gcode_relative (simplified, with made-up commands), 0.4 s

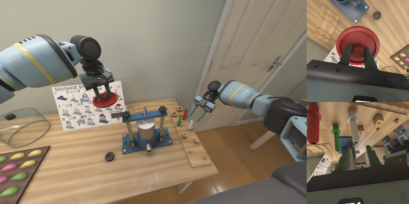R 533 -344 897, -30 64 -70, -90 -43 0, 44. L 593 124 1076, 1 0 -100, -46 89 0, 31. Base. Head -12 40. Camera 177 -17 1364, 75 -16 -64, -21 -98 0

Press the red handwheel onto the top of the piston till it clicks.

T2 G91 G1 X-26.6 Y-55.2 Z50.0 A0.0 B0.2 C0.9 S0.0
